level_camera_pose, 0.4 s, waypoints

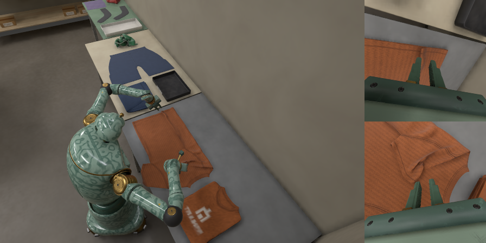R 56 1296 666, 33 84 43, 93 -23 -28, 19. L -132 1309 1183, 41 88 23, 76 -47 45, 18. Base. Camera 2193, 3 78 63, 100 -4 0
R514824416533584543593477472019 L467827546541588523576453545018 B500500500

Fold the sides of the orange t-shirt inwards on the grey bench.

R515821416534584541578499437019 L468823543531593518580464549018
